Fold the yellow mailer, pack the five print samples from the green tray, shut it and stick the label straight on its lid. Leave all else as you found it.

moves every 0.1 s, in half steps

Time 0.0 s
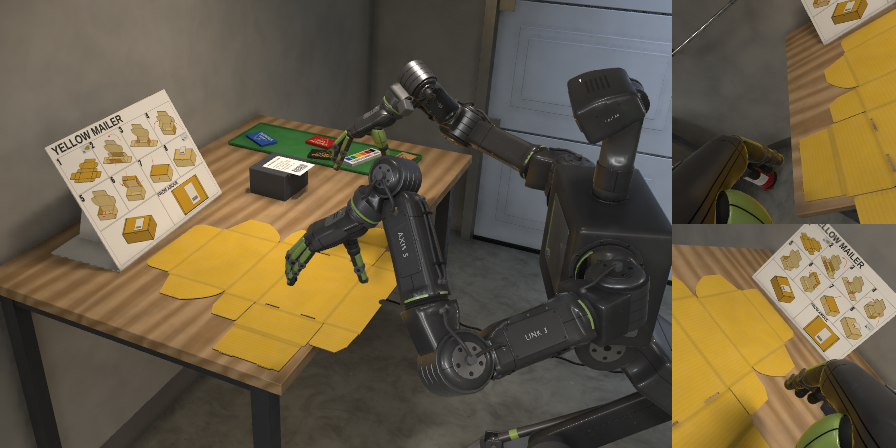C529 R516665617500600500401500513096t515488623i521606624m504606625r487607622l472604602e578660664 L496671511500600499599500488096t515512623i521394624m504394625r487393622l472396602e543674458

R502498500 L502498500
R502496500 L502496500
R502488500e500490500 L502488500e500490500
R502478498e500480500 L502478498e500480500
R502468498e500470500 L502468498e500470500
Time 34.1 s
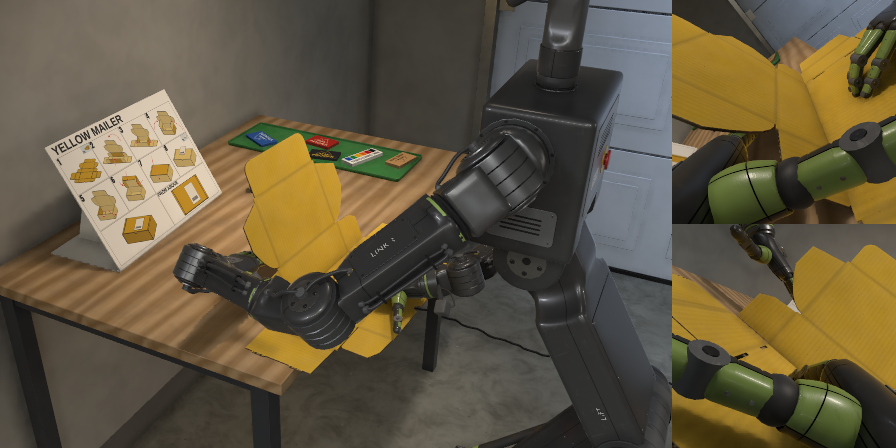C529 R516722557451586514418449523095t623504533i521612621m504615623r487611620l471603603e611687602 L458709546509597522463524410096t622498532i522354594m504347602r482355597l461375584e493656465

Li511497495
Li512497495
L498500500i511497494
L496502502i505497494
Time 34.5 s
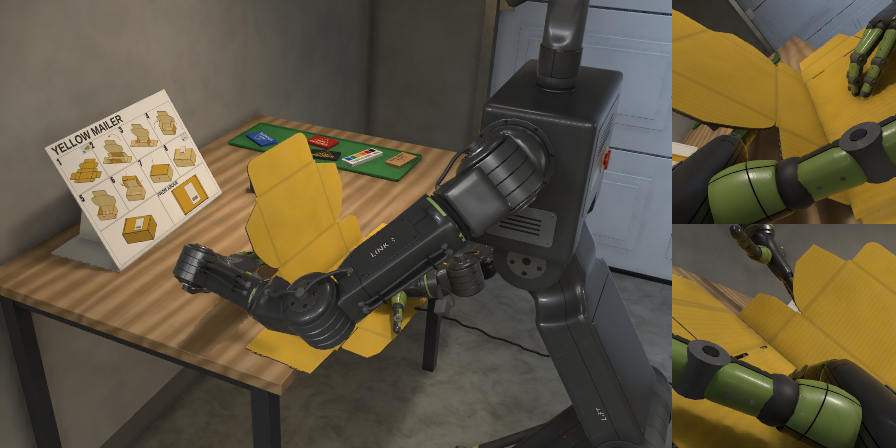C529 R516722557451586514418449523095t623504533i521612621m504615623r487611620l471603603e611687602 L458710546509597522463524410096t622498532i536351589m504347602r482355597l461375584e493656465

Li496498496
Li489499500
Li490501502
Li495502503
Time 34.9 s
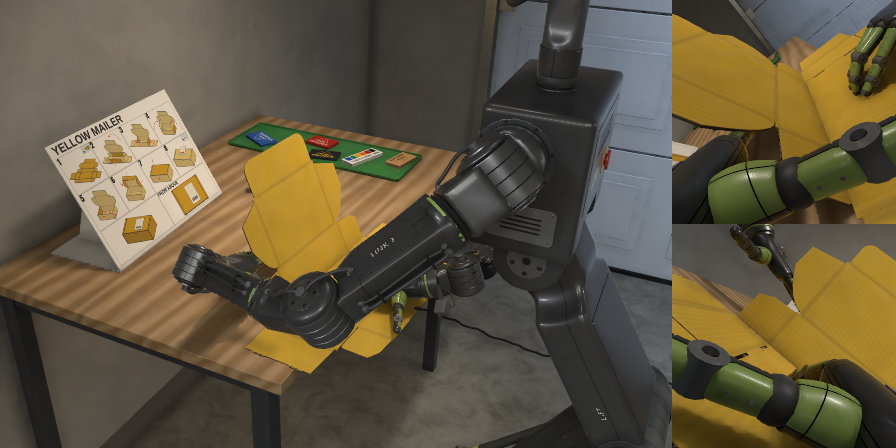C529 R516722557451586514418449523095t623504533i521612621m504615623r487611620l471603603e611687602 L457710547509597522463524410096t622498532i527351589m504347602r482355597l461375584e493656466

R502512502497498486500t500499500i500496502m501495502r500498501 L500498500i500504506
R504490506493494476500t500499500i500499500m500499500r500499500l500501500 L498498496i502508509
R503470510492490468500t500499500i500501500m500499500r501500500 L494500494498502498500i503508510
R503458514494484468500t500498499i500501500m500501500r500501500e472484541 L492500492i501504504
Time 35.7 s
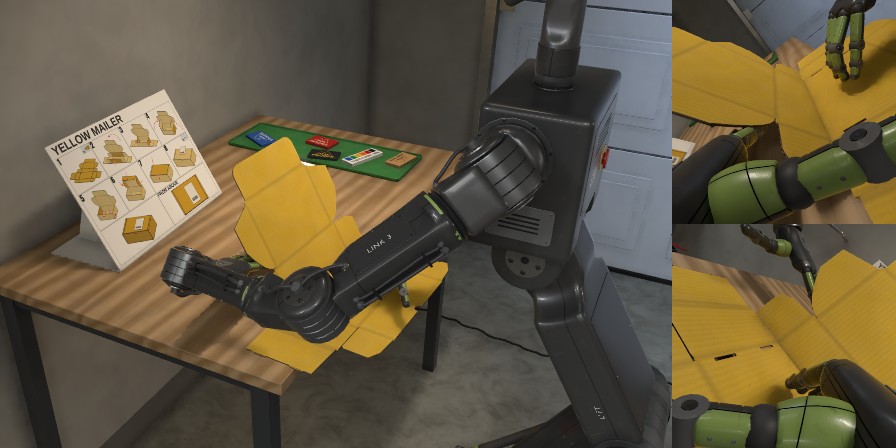C529 R519711563479598502402479501096t602488582i521607624m504610624r487609621l471604602e604680617 L454710543512597519462523410096t622498532i527357598m504347602r482355597l461375584e492654467

R505476528501470482500t419491553m500496501 L489498481496502498500i500497496
R503476528501470482500t434502529r500498500 L487498483494502498500i500499499
R503478526499470482500m500498501r500499500 L485496483494502496500i500498498
R501482526499470484500t479504503i500499501 L487494483494502496500
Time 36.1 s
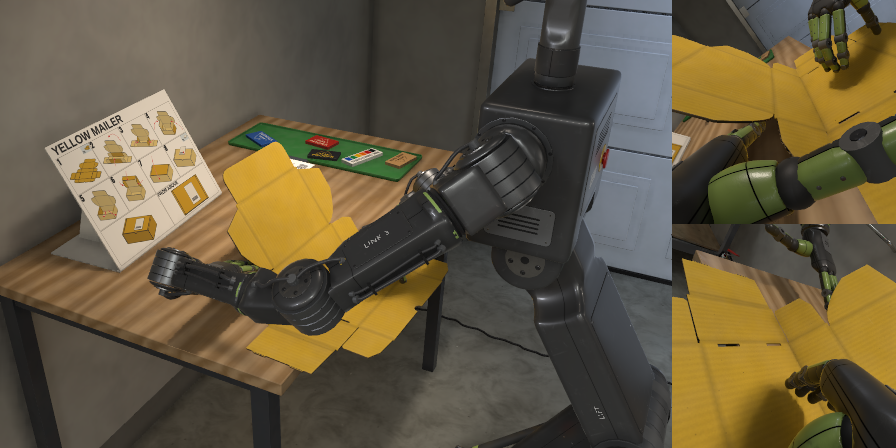C529 R519706569492600500403492478096t525486622i521607624m504607625r487607621l472601604e598671630 L451710539516598516461521410096t622498532i527355596m504347602r482355597l461375584e490652469

R499486526501468486500 L489492483494502496500
R497492526503466490500t493501500 L491492485494500494500
R495496524500466494500t497501500 L491490487492500494500
R493500522500466496500 L493488490492500494500
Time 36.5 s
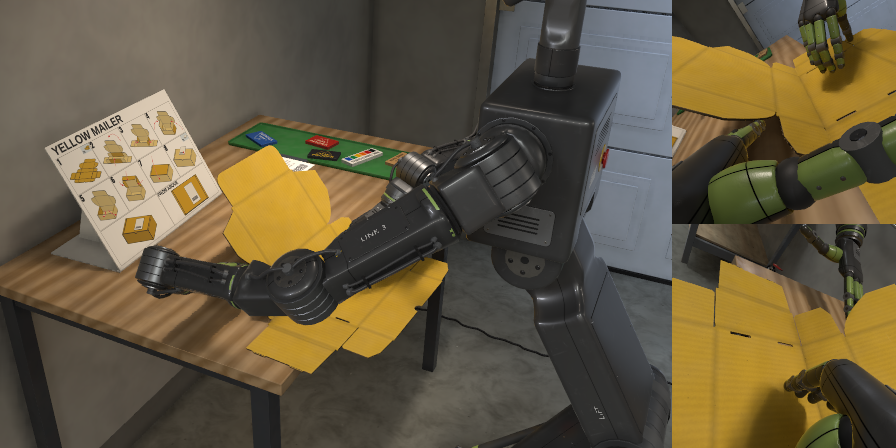C529 R518704574499600500411499454096t516488623i521604625m504606625r487607621l473601604e594662639 L448708535520597511461518409096t622498532i527355596m504347602r482355597l461375584e488650472

R493504522500466496500t499500500i500502499 L492488492494498494500
R491504522500466498500 L494488492494498494500
R489504521502466498500 L494488492492500494500
R487504519502464498500 L494488492494500496500
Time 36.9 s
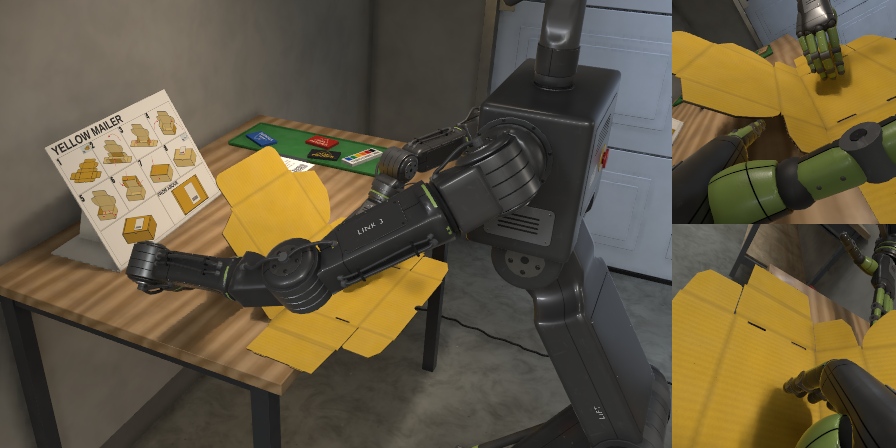C529 R515706579501600501427501432096t515488623i521602625m504606625r487607621l473601604e590654644 L446706533525597506463515408096t622498532i527355596m504347602r482355597l461375584e486647475

R485506517500466498500 L496488494494498496500
R487510515500468498500 L496490494494498496500
R491518512500474500500 L498492494496500496500
R496526508 L498492496496500496500
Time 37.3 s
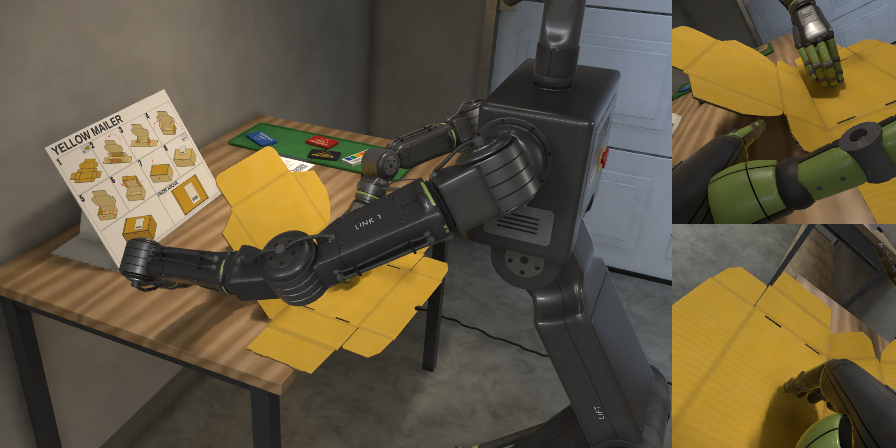C529 R512709582501600502443502418096t515488623i521602626m504606625r487607621l473601604e585651644 L445704532528596503465514407096t622498532i527355596m504347602r482355597l461375584e485645478

R502528502500496500500
L502496500
R506510500
hold
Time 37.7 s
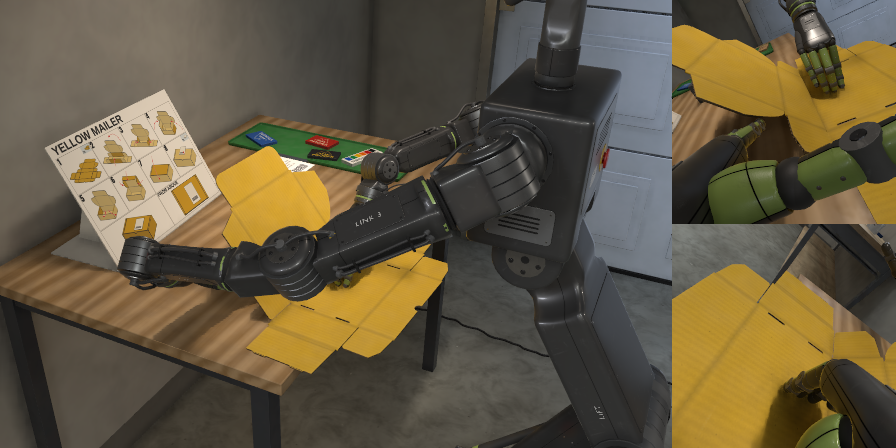C529 R512711582500600500443500418096t515488623i521602626m503606625r487607621l473601604e586652644 L445704532529596503465513407096t622498532i527355596m504347602r482355597l461375584e484644479

L502498498
Rm501501501
hold
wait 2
Rm500502501 L504496498
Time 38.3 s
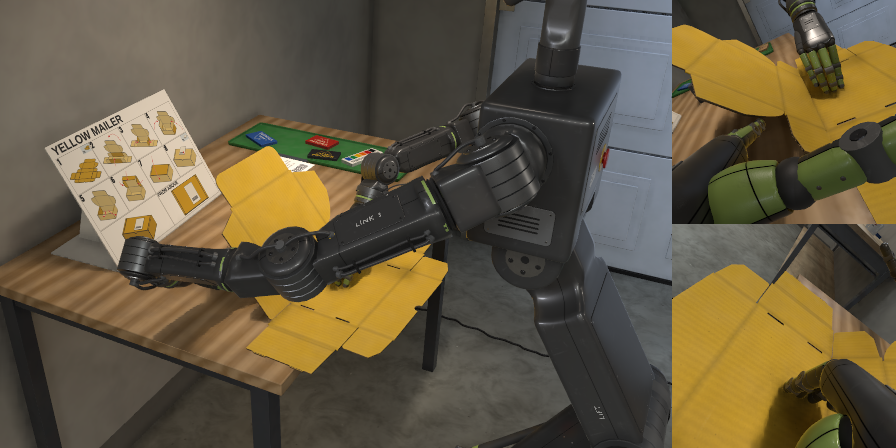C529 R512711583500600500443500418096t515488623i521602626m504606625r487607621l473601604e586652644 L445704532529596503465513407096t622498532i527355596m504347602r482355597l461375584e484645479

hold
hold
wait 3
R504512498m501503500
R504518498
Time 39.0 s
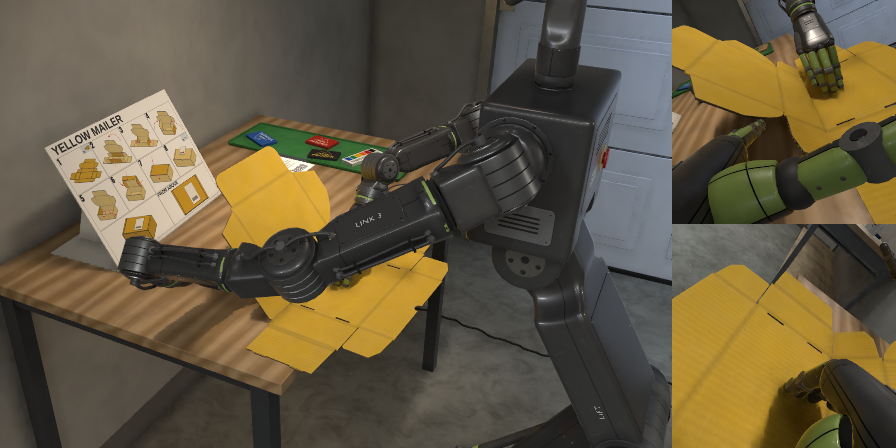C529 R512711582499600500443499418096t515488623i521602626m504605625r487607621l473601604e586652644 L445703532529596503465513407096t622498532i527355596m504347602r482355597l461375584e484645478

R506522500
R506522500
R506522498m500504501
R506524498m499504501
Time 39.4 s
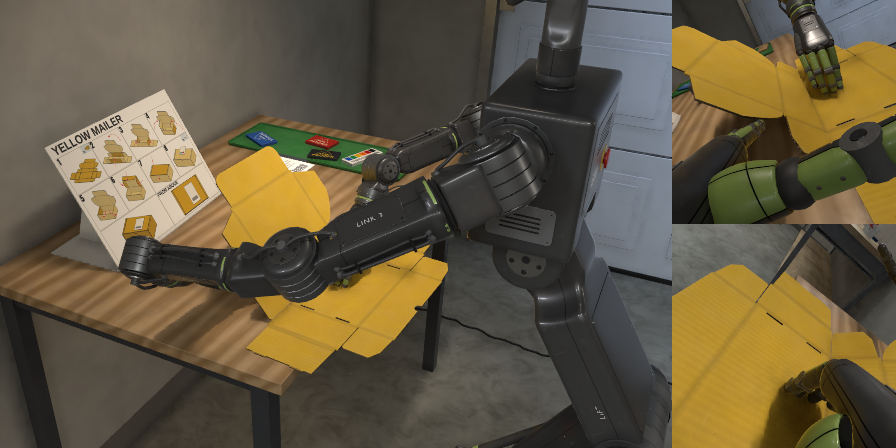C529 R512711583498600499443498418096t515487623i521602626m505605624r487607621l473601604e586653644 L446703532529596503465513407096t622498532i526355596m504347602r482355597l461375584e484645478

Ri501505498
Ri501506498m499505501
Rt499501500i501507497m498505501
Ri500505498m498506501
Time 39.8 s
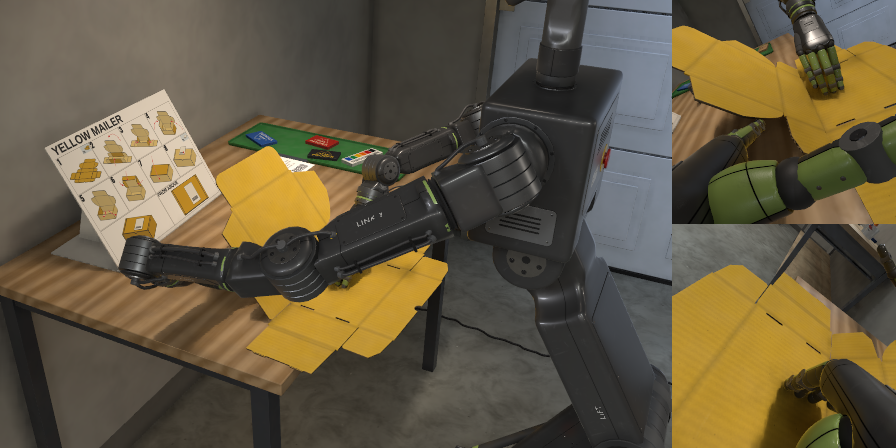C529 R512711582498600499443497418096t515487623i521605624m505605625r487607621l473601604e586653644 L446703532529596503465513407096t622498532i526355596m504347602r482355597l461375584e484645479

Ri500502499
R506526500i500501500
Rt500502501m498507502 Lt501498497
Lt502485505i500501502
Lt494453523
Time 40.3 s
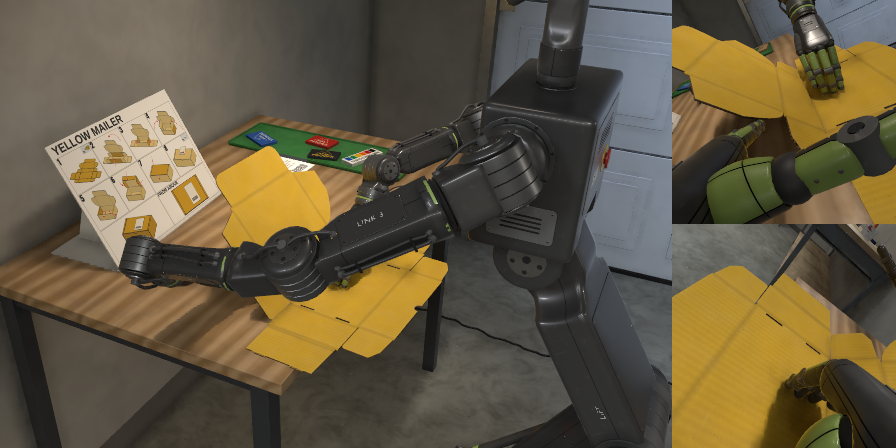C529 R512711582497600498443497418096t515487623i521605624m505605625r487607621l473601604e587653644 L446703532529596503465513407096t623494532i526356596m504347602r482355597l461375584e484645479

Rm497508501 Lt470426537i501499498l500501501
Rt499502500 Lt438418535i501500499l499501501
Rm497509500 Lt442443521i500499499l499501501
Li500501501
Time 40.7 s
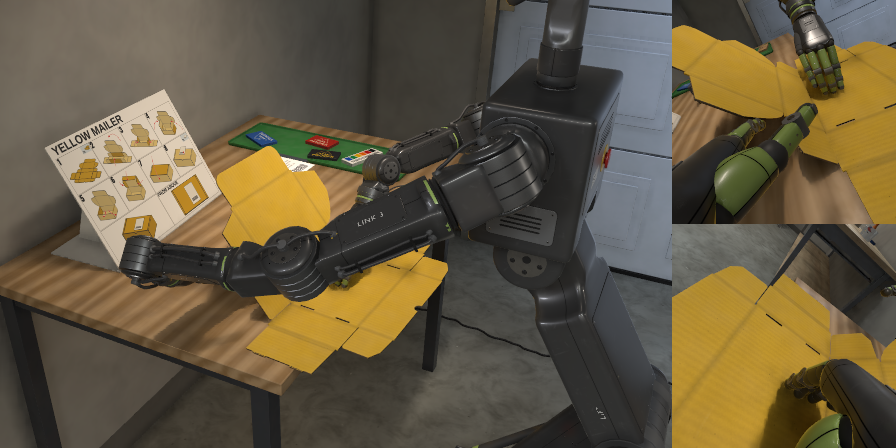C529 R512711583497600498443497418096t515488623i521606624m505605626r487607621l473602604e587653644 L446703532529596502465513407040t575407574i527356596m504347602r482355597l461376585e484645479

R506526498 Lt485492501
Rm497509499 Lt495500504i501506506m500511510r500503503
Rm497509499 Lt494508512i502511511m500556525r501529520l501511510
Rt500502500m496510499 Lt488515517i502524519m501601501r505583516l507551519
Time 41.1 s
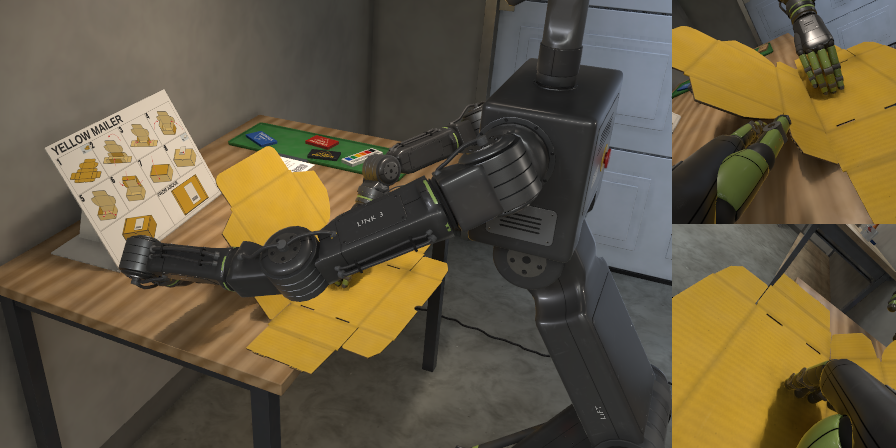C529 R512711583497600498443497418096t515488623i521606624m504606625r487607621l473602604e587653644 L446703532529596503465513407022t558401579i528362602m504365617r483363605l461379588e484645479

Rt500504501 Lt479519515i501527518m501595456r507602474l515581494
Lt480515508m501554439r506571444l515570460
Lt485506501i500510505r503526450l514532453
Lt494503501i500504502l506505475
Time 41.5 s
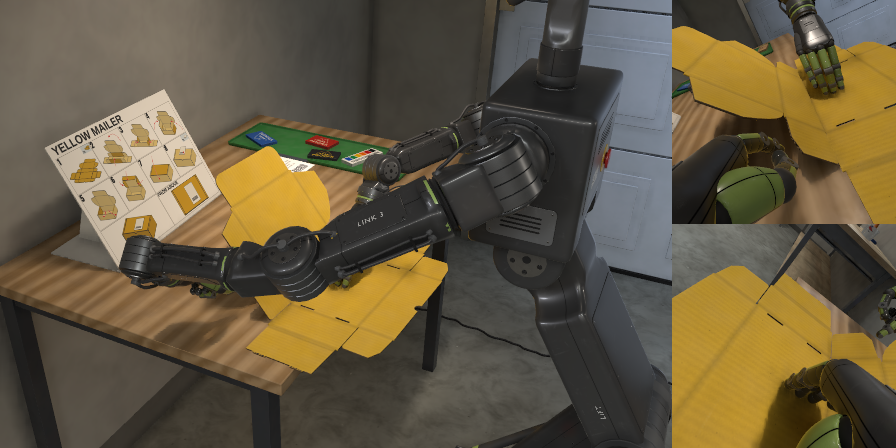C529 R512711583497600498444497418096t515489623i521606624m504606625r487607621l472602604e587653644 L446703532529596503465513407000t535419594i529388620m505460568r490463567l478463564e484645479

Lt499503501m500500496r500500494l501500494
Rt501503501 Lr500499495l500499496
Lt500502500r500500498l500499497
Rt501503500 Lt500501500r500500498l500500498
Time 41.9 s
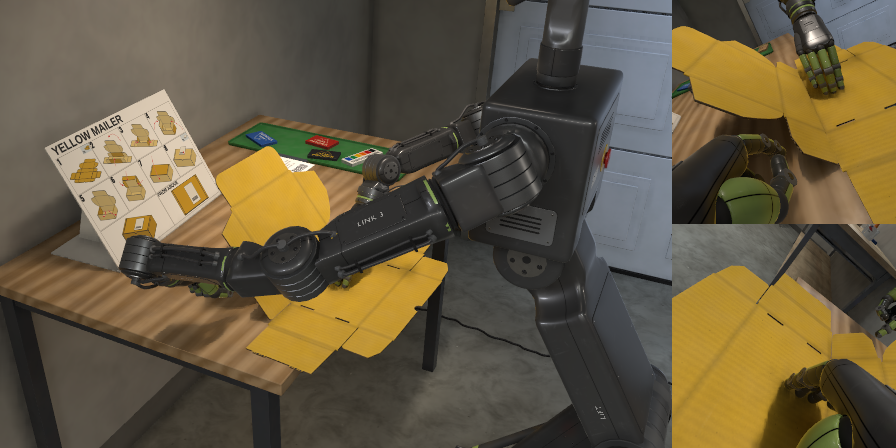C529 R512711583497600498444497417096t515489623i521606624m504606625r487607621l472602603e587653644 L446703532529596503465513407000t534422595i529390621m505460564r490463560l478462555e484645479

Lt499500500r500499499
R504526498m497509500 Lr500499499
hold
Rt501503501
Rm497506500
Rm498505500
hold
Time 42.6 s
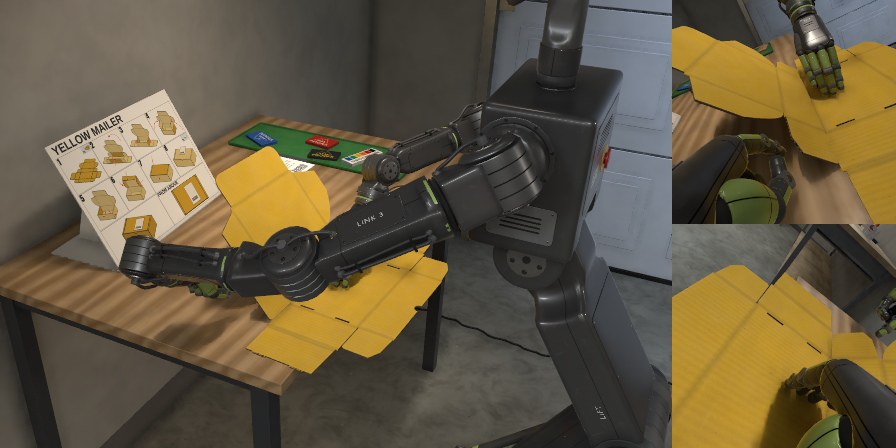C529 R512711583498600499444498418096t515489622i521606624m503610625r487607621l472602603e586653644 L446703532529596503465513407000t533422594i529390621m505460564r490463559l478463555e484645479

Rm498504501
Rm498503501 L500500498
Rm498502501 L510516503498500498500
Rm499501501 L524538505496498494500
L536554508495498490500
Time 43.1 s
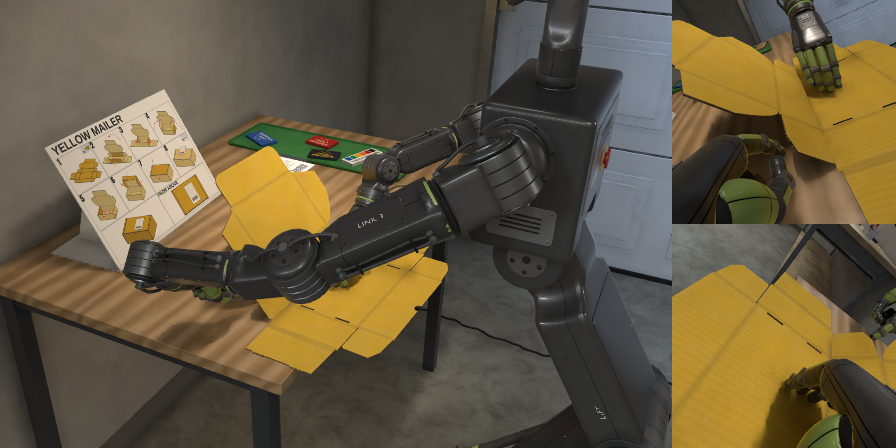C529 R512711583498600499443498418096t516489622i521606624m503610625r487607621l472603603e586653644 L448707532531595501465512407000t533422594i529390621m505460564r490463559l478463555e485647479

Rt500504501m499500502 L542556508495498490500
Rm499499502 L546530498507498490500
L549496483520498493500e524526421
Rm499498502 L553480479528498499500
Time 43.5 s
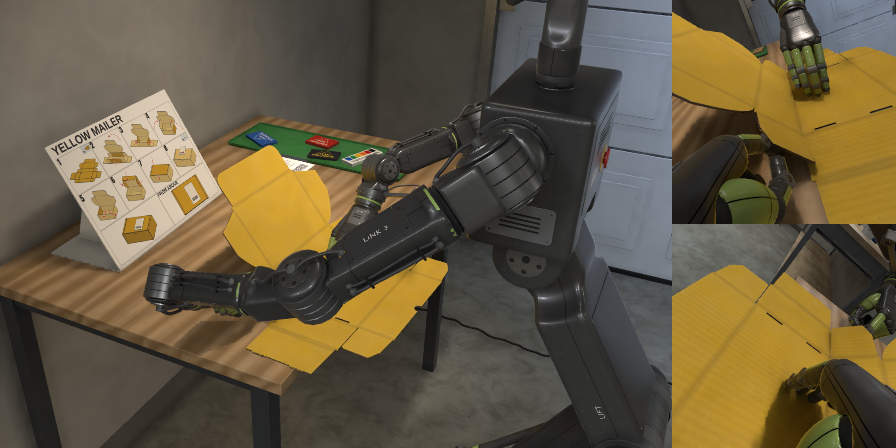C529 R511711583498600498443497418096t516489623i521606624m504610625r487607621l472603603e586653644 L458714532537593506468519407000t533422594i528390621m505460564r490463559l478463555e490653472

Rm499497502 L559478489530498506500
L558478507527496513500i501500500
Rm499497502 L555480521525492519500
Rt499503501 L549484529521490525500i502498499
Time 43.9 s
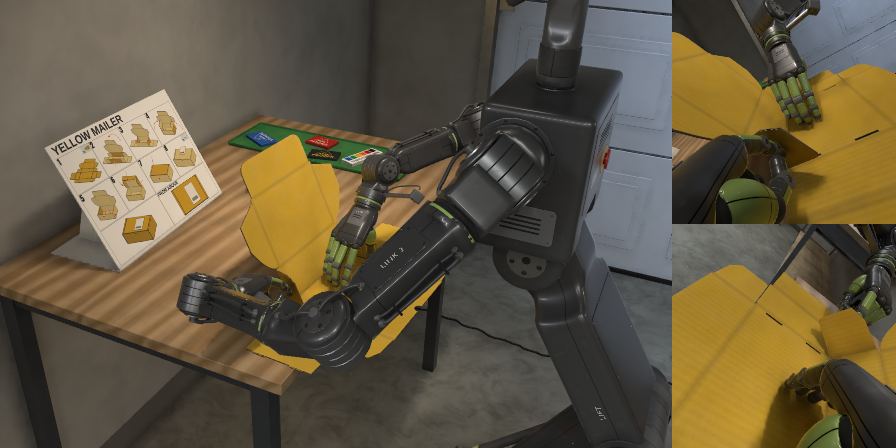C529 R511711582497600498443497418096t516489623i521606624m504609625r487607621l472603603e586653644 L470710534527593526468534412000t533422594i528392622m505460564r490463559l478463555e499657453

Rm499497502 L540488534519488527500i502497499
Rm499496502 L530496536519486527500
L522504531517484525500i501497499
L513502519511490515500i501497499
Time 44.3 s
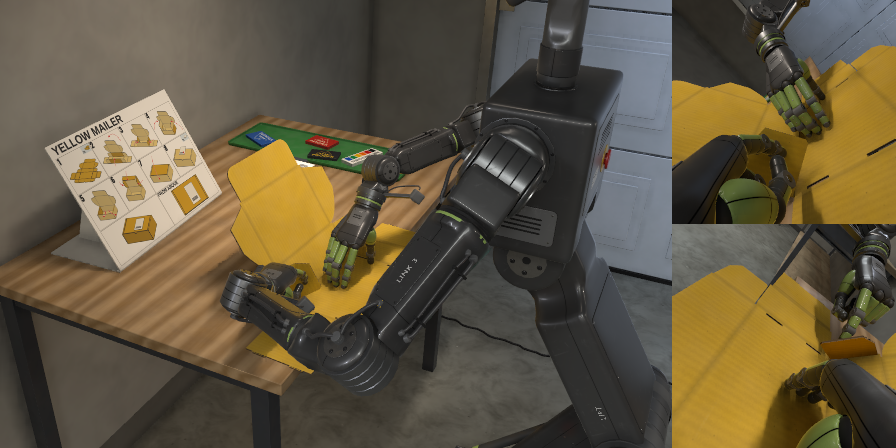C529 R511711582497600498443497418096t515489623i521606624m503608625r487607621l472603603e586653644 L477709542504592540470539413000t533422594i529391621m505460564r490463559l478463555e507660445

R508528500m500496502 L502500504
Rm500495502 L491498489495506490500
L483498477487514479500i500499500
L472500468483516475500i499500500
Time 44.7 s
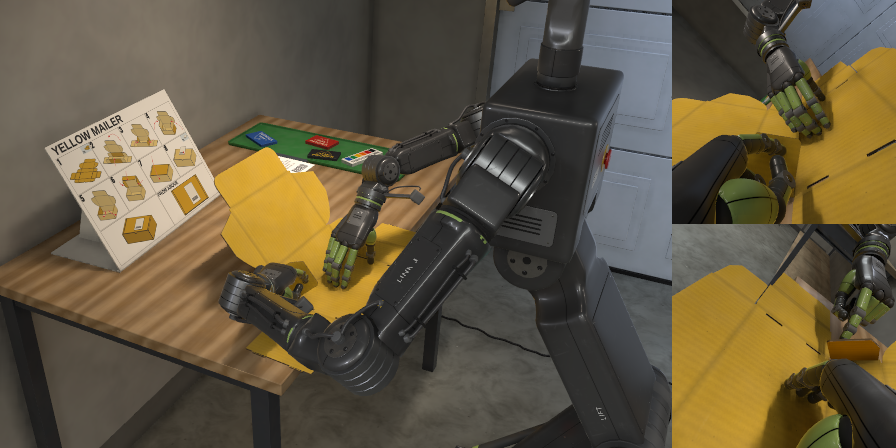C529 R511712582497600498443497418096t515488623i521606624m503607625r487607621l472603603e586653644 L476709540511592537468538413000t533422594i530388621m505460564r490463559l478463555e505659446

L464504466481514473500
Rm500495503 L466506458483506475500i499500500
L479504449489498481500i499501500e488482495
L503502440496486496500
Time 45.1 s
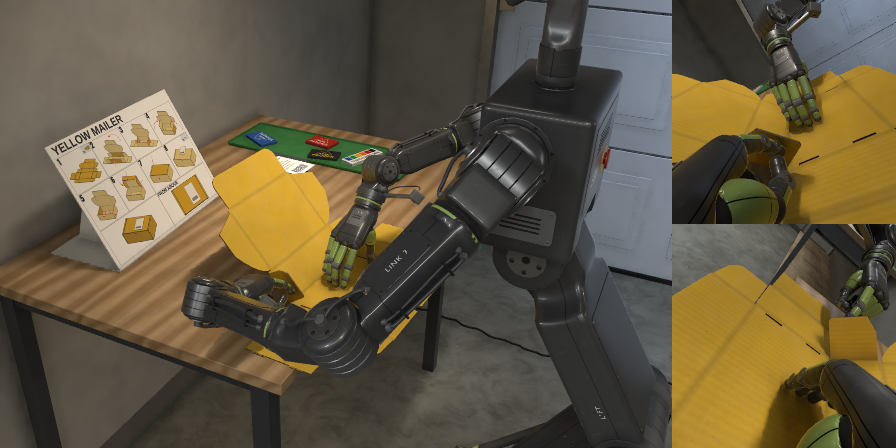C529 R511711582497600498443497418096t515488623i521606624m504607625r487607621l472603603e586653644 L470710530529592526471534411000t533422594i529389621m505460564r490463559l478463555e500657451

L525496435504474508500
Rm500494503 L541492436509468515500
L543490438509468515500
L545494444509472513500e561442411
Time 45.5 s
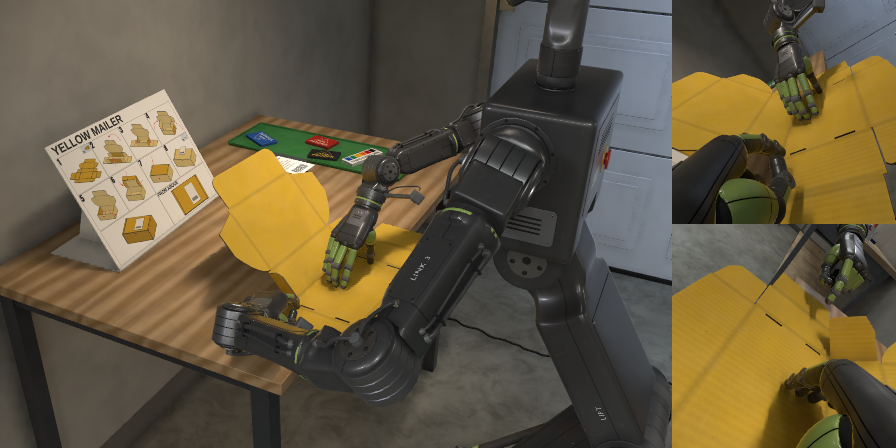C529 R511711582497600498443497418096t515488623i521606624m504607625r487607621l472603603e586653644 L477708516514593535488537408000t533422594i528390621m505460564r490463559l478463555e513649428

L547498452511474513500e552436427
L552502461509476511500
L561506473510480507500
L569508482512484503500
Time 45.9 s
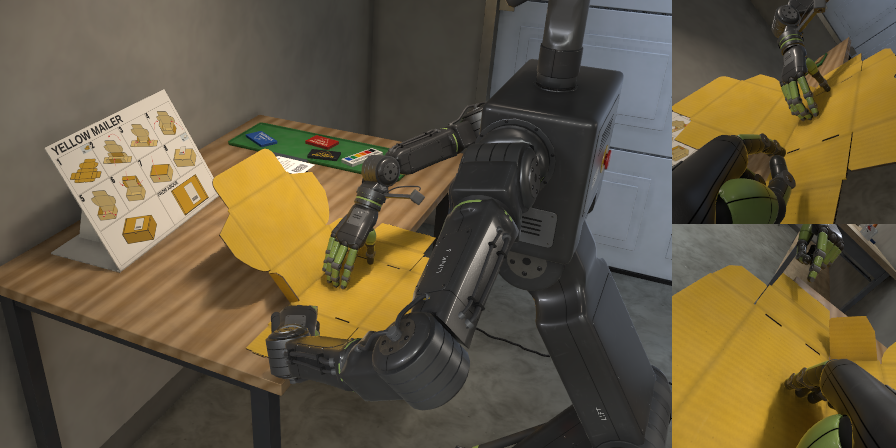C529 R511711582497600498443497418096t515488623i521606624m504607625r487607621l472603603e586653644 L488708508500590543501543410000t533422594i528390621m505460564r490463559l478463555e524637415

L579512486512486501500
L589516489514486501500e611530480
L595516489514484501500e647546492
L595516489512484501500e664546507
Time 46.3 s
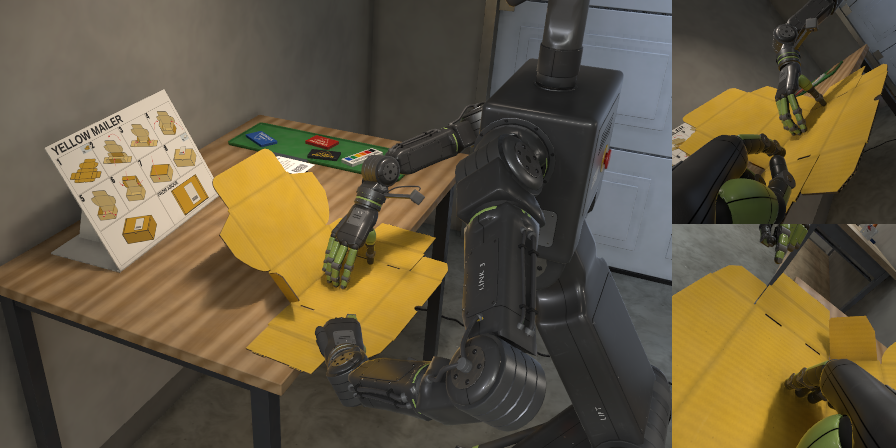C529 R511711582497600498443497418096t515488623i521606624m504607625r487607621l472603603e586653644 L507711505493585552510553416000t533422594i528390621m505460564r490463559l478463555e548643411

L592520497514484503500
Rm501494503 L588528509514482503500
L581536522514480503500
L574546532514478503500
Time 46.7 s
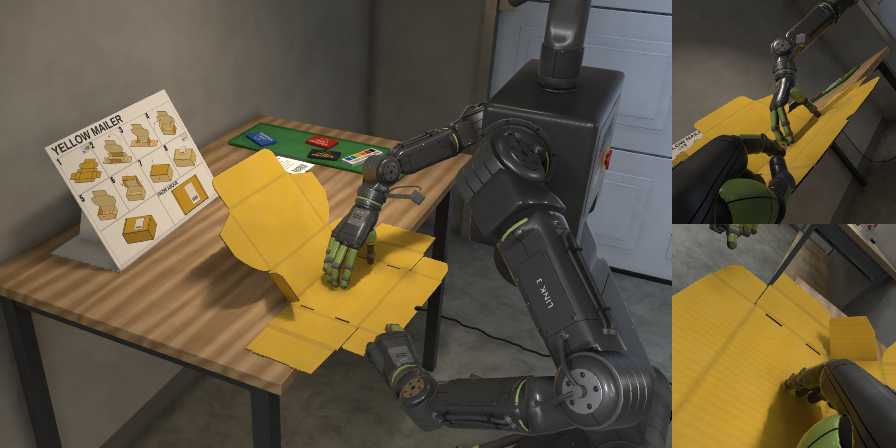C529 R511711582497600498443497418096t515488623i521606624m503607625r487607621l472603603e586653644 L527716507483579559520562424000t533422594i528390621m505460564r490463559l478463555e582651419

L562556539512480503500e592540579
Rm501493503 L546564544508486500500e558542575
L515560553504492500500e519550563
R508530502 L487550561
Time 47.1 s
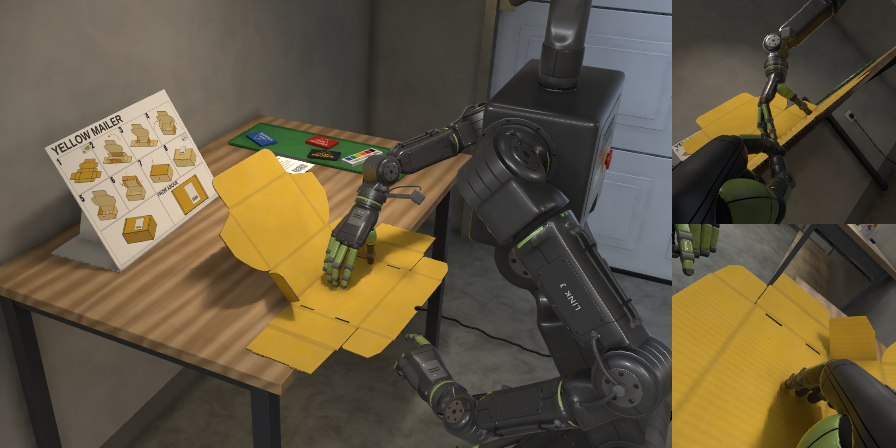C529 R511711582497600498443497418096t515489623i521606624m503608625r487607621l472603603e586653644 L537729517475574562527567431000t533422594i528390621m505460564r490463559l478463555e596661436

Rt501503500m502492502 L471534557
L470520544
L479510527
Rt500504501
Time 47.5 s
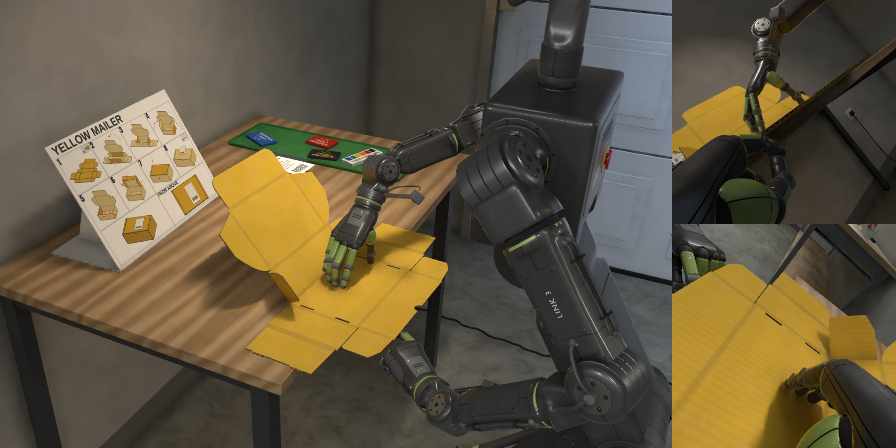C529 R511711582497600499443497418096t516488622i521606624m504608625r487607621l472603603e586653644 L532735527475574562527567431000t533422594i528390621m505460564r490463559l478463555e591669442

Rt500505502m501491503
L498498500
Rt500505501m501491503 Li501500500
Rt500504501
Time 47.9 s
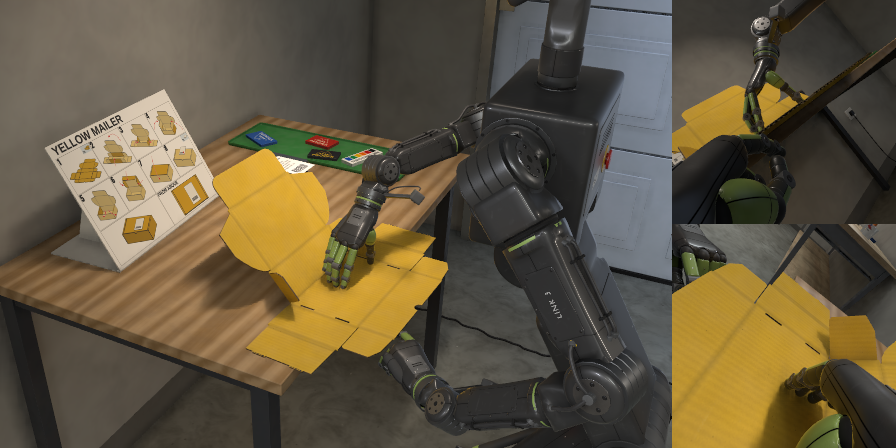C529 R511711582497600499443497418096t515488623i521606624m504607625r487607621l472603603e586653643 L532735527475574562527567431000t533422594i529390621m505460564r490463559l478463555e591669442

Rt500504500 L496500500
Rm501490503 L494502502i500500501
hold
Rt500504501 Li499500500
